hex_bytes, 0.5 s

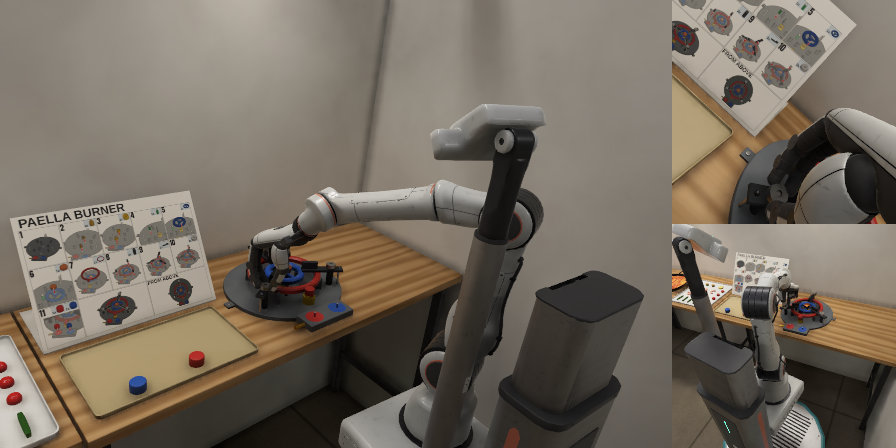R -100 675 1162, -4 100 3, -80 -5 60, 14, tips 20 49 176, 35 85 177, 9 84 176, -15 61 79, -31 59 72. Base. Camera 760, 5 39 92, 99 -12 0

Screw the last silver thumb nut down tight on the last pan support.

7F98057F3806834566E0A79C5E78EA83F91B86D8138E286C8008008007F780180C800800800
